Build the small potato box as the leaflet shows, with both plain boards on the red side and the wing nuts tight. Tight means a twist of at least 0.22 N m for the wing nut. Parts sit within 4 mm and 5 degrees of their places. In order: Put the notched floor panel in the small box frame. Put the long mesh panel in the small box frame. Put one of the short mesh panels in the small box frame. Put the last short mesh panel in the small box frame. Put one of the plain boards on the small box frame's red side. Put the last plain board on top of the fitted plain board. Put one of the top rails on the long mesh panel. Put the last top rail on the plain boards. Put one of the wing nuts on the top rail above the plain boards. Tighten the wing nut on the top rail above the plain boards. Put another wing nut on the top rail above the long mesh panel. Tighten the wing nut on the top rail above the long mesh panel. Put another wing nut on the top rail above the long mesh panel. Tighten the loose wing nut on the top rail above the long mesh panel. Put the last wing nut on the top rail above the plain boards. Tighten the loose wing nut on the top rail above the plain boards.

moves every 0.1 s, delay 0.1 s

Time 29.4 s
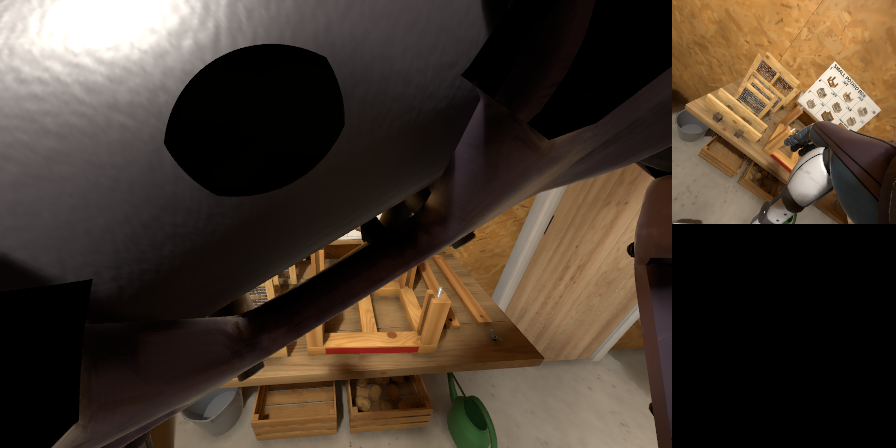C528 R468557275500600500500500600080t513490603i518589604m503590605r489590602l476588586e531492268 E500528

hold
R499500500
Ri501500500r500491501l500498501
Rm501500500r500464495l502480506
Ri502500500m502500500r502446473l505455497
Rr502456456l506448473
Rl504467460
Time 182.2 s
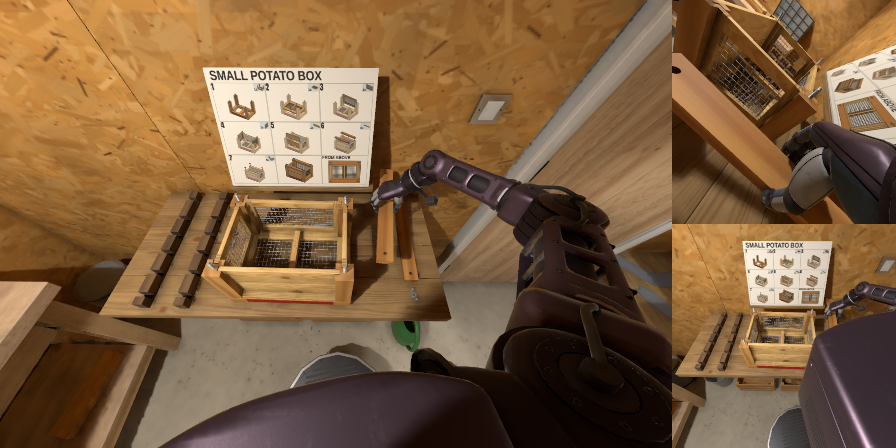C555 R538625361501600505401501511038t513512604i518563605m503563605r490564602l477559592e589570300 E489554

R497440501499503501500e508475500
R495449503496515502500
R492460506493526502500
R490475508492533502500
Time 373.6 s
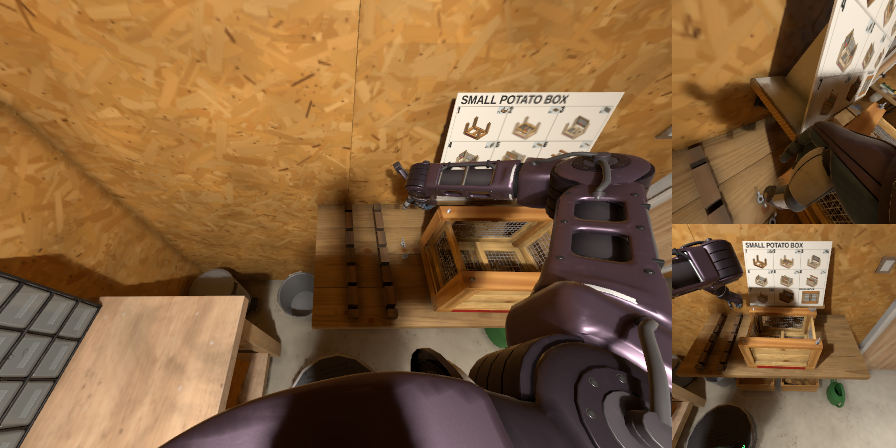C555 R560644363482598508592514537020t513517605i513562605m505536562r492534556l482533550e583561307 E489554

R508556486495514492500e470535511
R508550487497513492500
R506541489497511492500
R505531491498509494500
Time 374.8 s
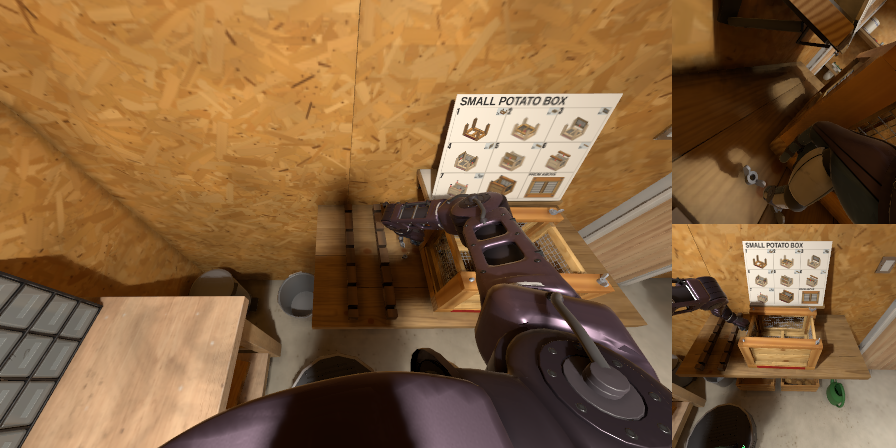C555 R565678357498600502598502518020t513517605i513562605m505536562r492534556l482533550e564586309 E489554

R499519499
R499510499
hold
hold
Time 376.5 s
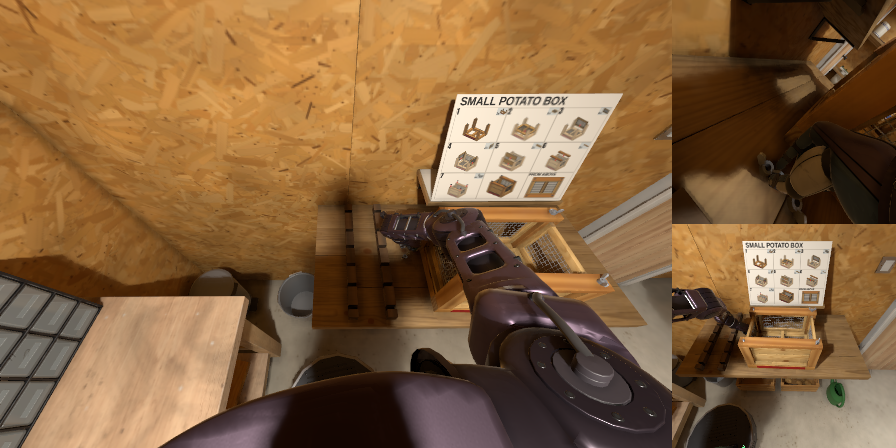C555 R565684357498600503598502519000t513531605i513550605m505536562r492534556l482533550e560590308 E489554

Rt500505500i501495500
Rt500504500i501495500
Rt500503499i500497499
Rt501508497i501493497m500500499r500500499l500500499
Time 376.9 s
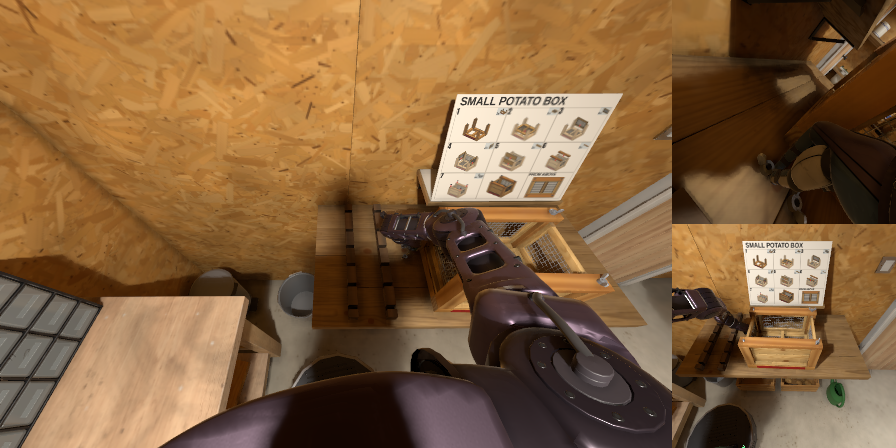C555 R565684357498600503598502519000t512534605i514547606m505536562r492534556l482533550e560590308 E489554

Rt502512495i502489495m500500497r500500497l500500498
R499498499t502513495i502488495
R499488499500499499500m500500497l501500498e506488505
R500477498m500500497r499500498l501500498
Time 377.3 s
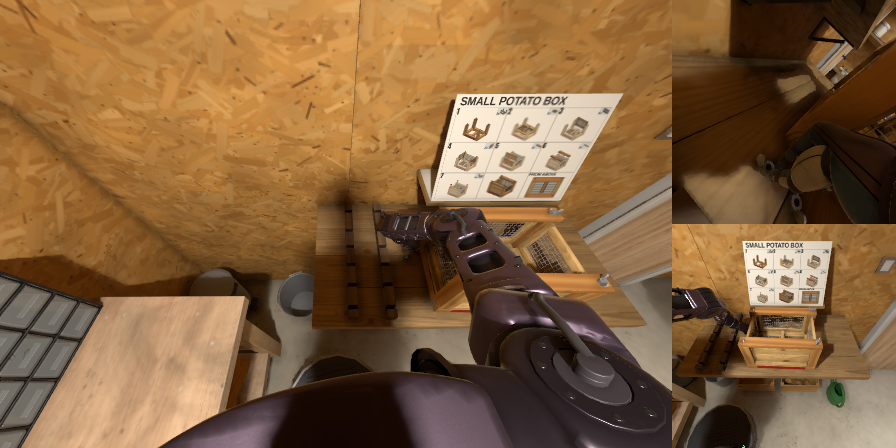C555 R565681357499600503598501520000t512535605i514546605m505536559r492534553l483533548e561588309 E489554

R500476498r499500498
R500481498m500500497r500500498l500500498
R499489499
Rm500500497r500500498l500500498
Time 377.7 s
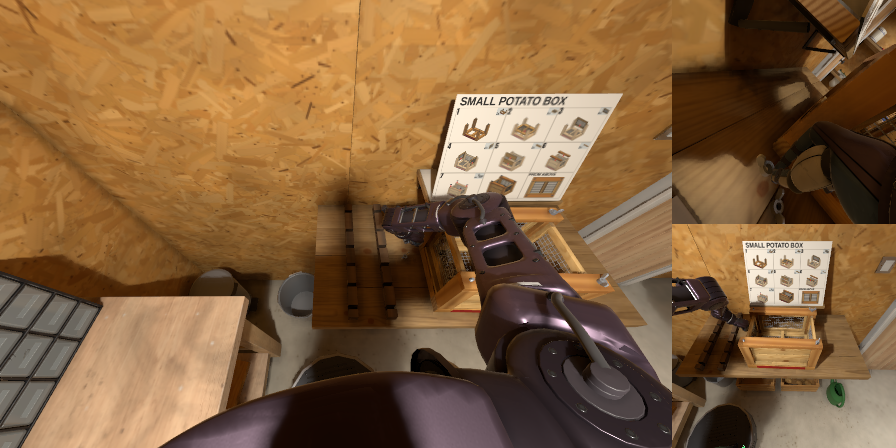C555 R565674356499600503598501520000t512535605i514546605m505537556r492534551l482533546e567582310 E489554

R499499499499500500500
hold
Rm500501498r500501498l500501499
R498497499501500501500
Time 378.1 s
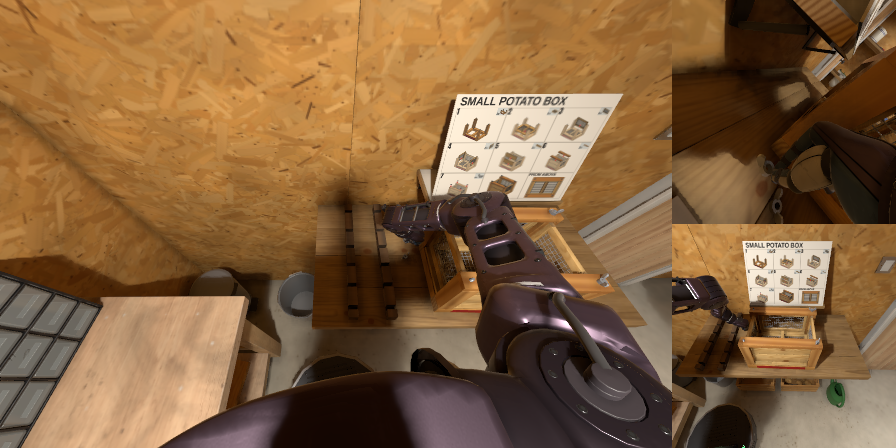C555 R565674356498600502598501520000t512535605i514546605m505537554r492534549l482533544e567581310 E489554

R492487497501500504500
R484475496502499509500
R476463494503499513500
R471454493504499516500e530468494
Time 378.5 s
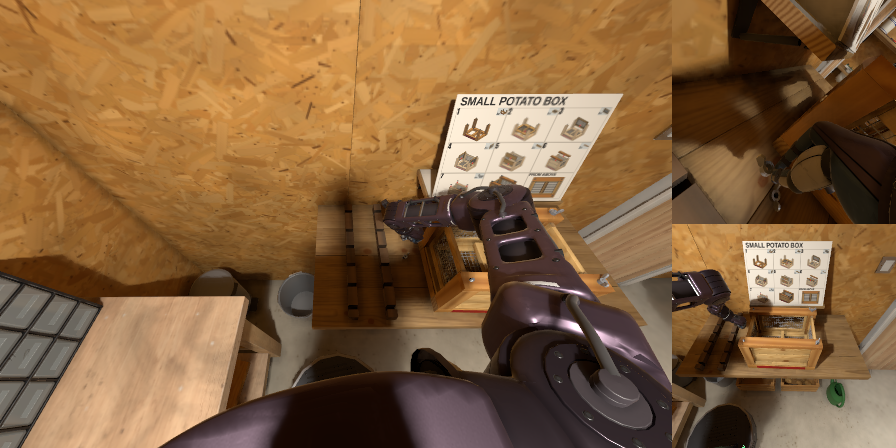C555 R559664355486599505597512521000t512535605i514546605m505538553r492535548l482534544e575574309 E489554

R469450493504498518500e529469491
R470449493504496518500e527473488
R476448495504489516500e528474484
R484446498505480513500e529475480
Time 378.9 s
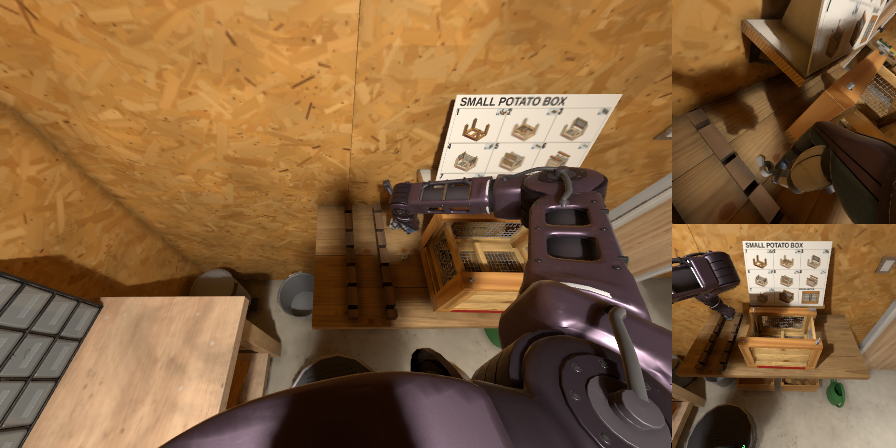C555 R545639353459591508587536535000t512535605i514546605m505538553r492535548l482534544e587561304 E489554

R499453501507471506500e528479477
R512460505508464499500e528481474
R519468506509462495500e524486474
R521472507509462493500
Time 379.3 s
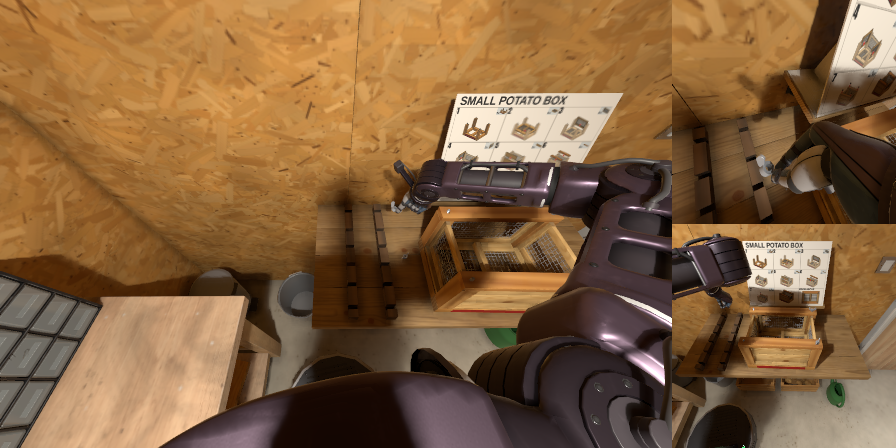C555 R549624355458591498562530573000t512535605i514546605m505538553r492535548l482534544e598553294 E489554

R522473507509462493500
R522474507509462493500
R522475507509462492500
R523477506509462492500
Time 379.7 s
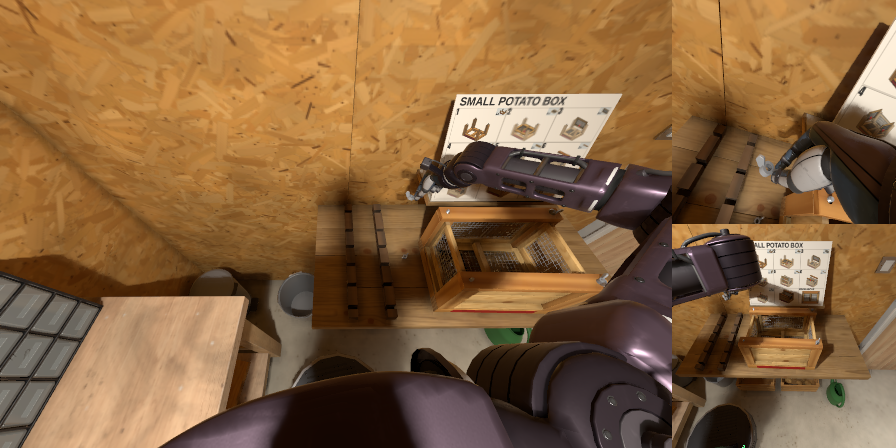C555 R560613358472596491514513598000t512535605i514546605m505538553r492535548l482534544e605550284 E489554

R523482505509461493500
R523489504508461494500
R524498503507461494500
R524505502507462495500
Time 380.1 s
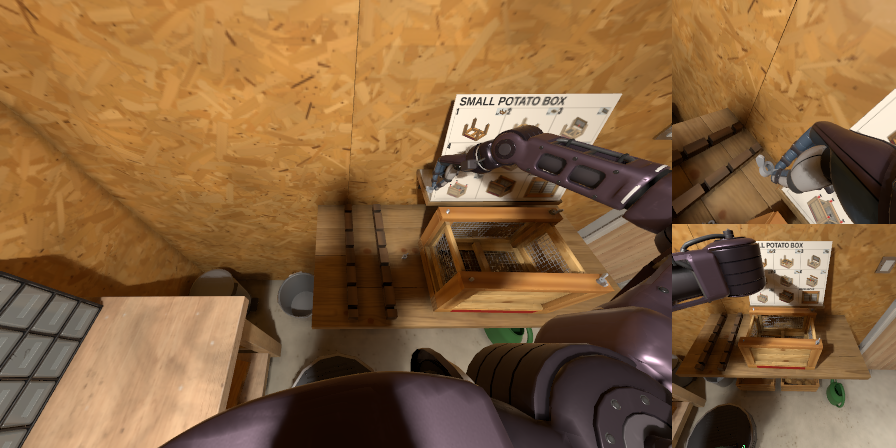C555 R571608360487599491458503591000t512535605i514546605m505538553r492535548l482534544e607551281 E489554

R524512501506461495500
R524517501506462495500
R521518500505466496500
R518516499504471497500e485510522
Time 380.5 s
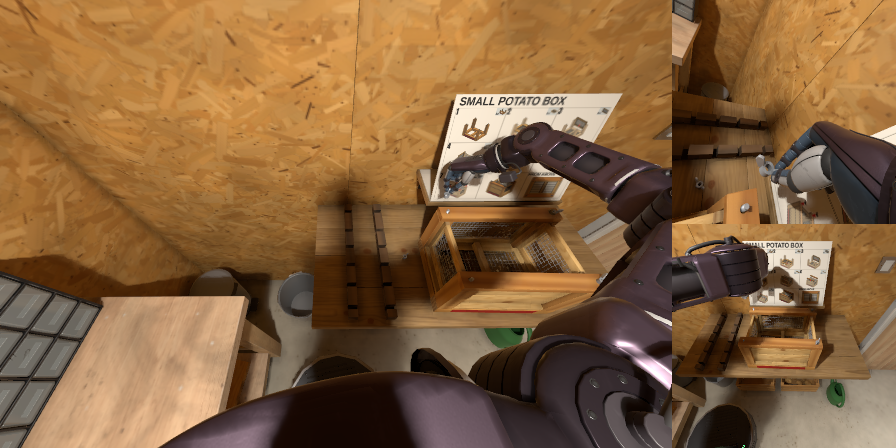C555 R582615361497600495417501556000t512535605i514546605m505538553r492535548l482534544e602555288 E489554

R512516499503480498500e486507519
R505517499502489498500e490509513
R501512499e494506508
R500504498500499499500e498503503
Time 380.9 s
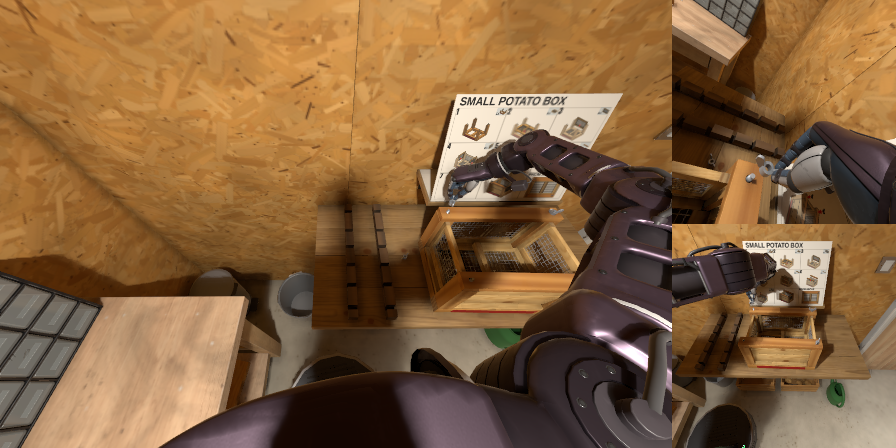C555 R586622361500600497408501538000t512535605i514546605m505538553r492535548l482534544e598558293 E489554

hold
hold
hold
hold
R502504496499500504500
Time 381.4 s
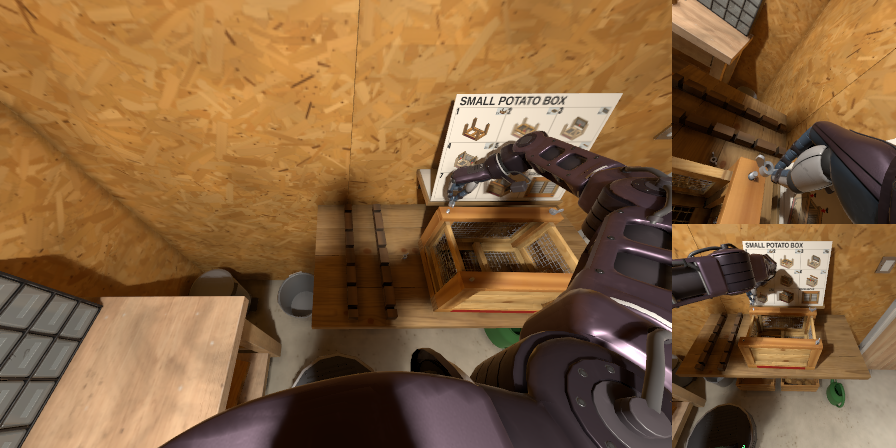C555 R586622361500600497407501538000t512535605i514546605m505538553r492535548l482534544e598558293 E489554

R504509494497500507500
R502510496497500506500
R498508500
hold
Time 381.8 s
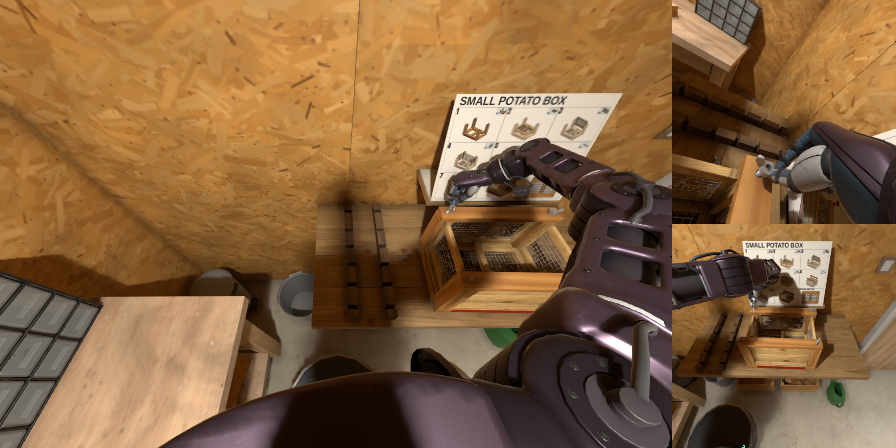C555 R587626360492600494408495538000t512535605i514546605m505538553r492535548l482534544e595562296 E489554

hold
hold
hold
hold
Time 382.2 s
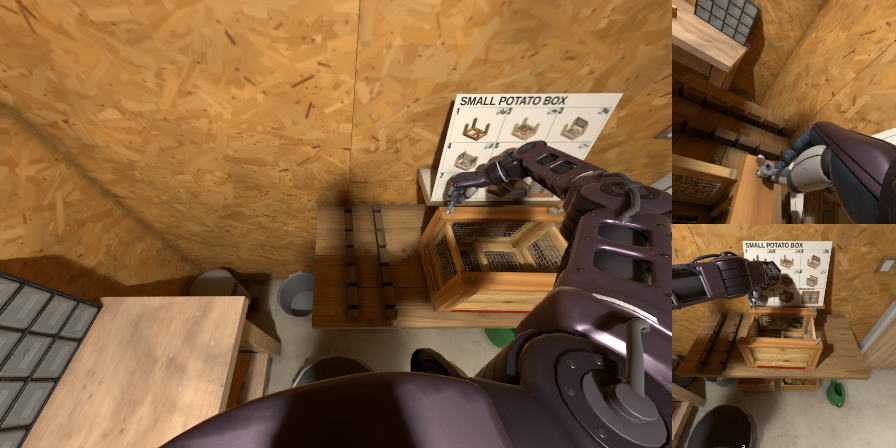C555 R587626360493600494408495538000t512535605i514546605m505538553r492535548l482534544e595562296 E489554

hold
R498500498
hold
R499500499
R499501499
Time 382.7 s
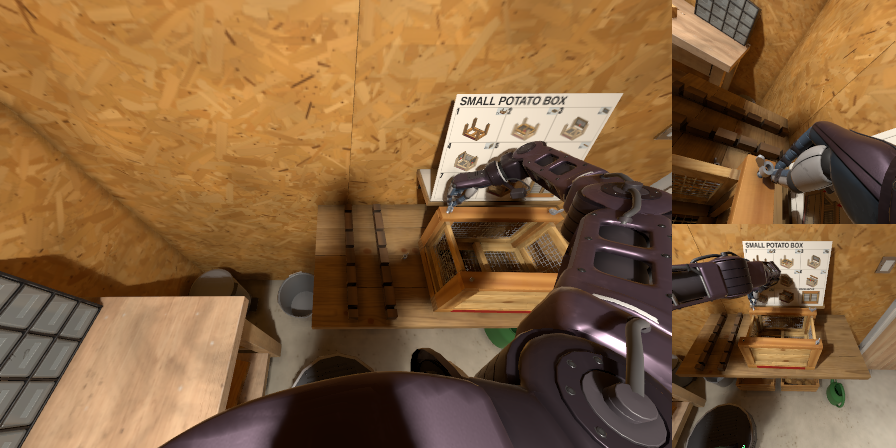C555 R587626360493600494408495538000t512535605i514546605m505538553r492535548l482534544e595562296 E489554

R498500499
R498499499
hold
hold
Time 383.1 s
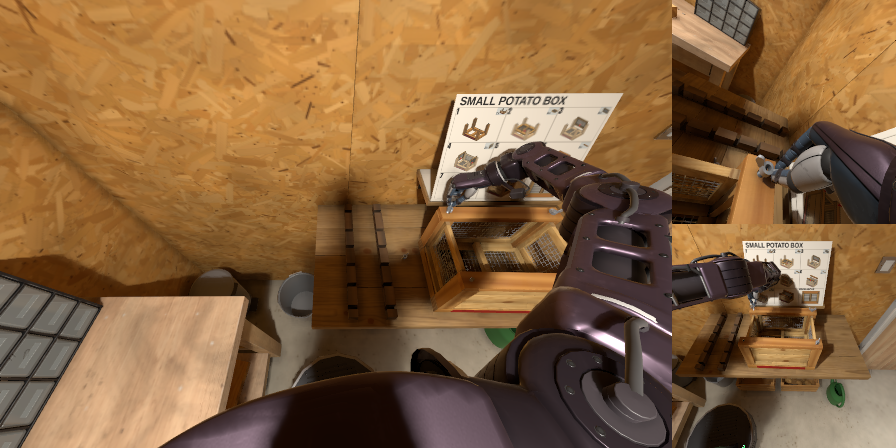C555 R587627360493600494408495538000t512535605i514546605m505538553r492535548l482534544e595562296 E489554

hold
hold
R498499498
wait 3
R499499499
hold
hold
R499499499
hold
hold
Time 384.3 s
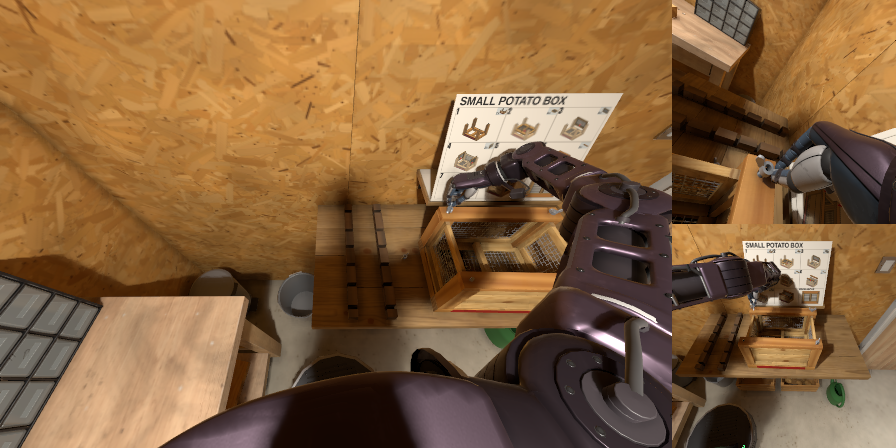C555 R587627360493600494408495538000t512535605i514546605m505538553r492535548l482534544e595562296 E489554

R498499499
hold
R498500499
R498500499
R498500499
R498500500
hold
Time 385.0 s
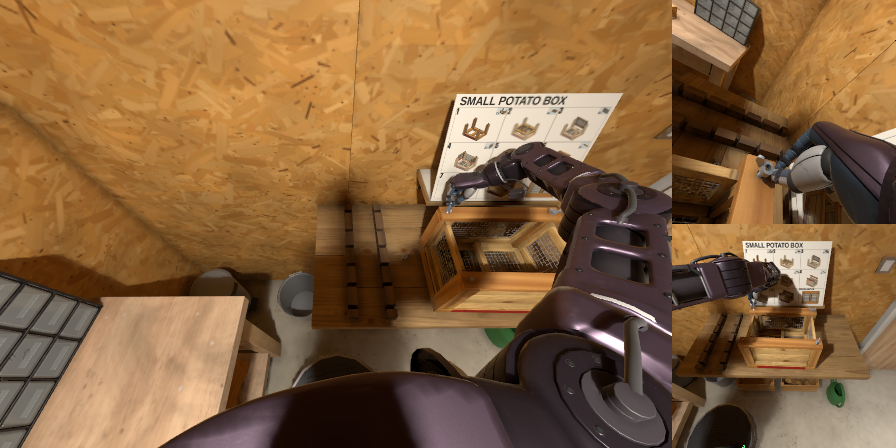C555 R586627360493600494408495538000t512535605i514546605m505538553r492535548l482534544e594563297 E489554

R499500499
hold
R498500498
hold
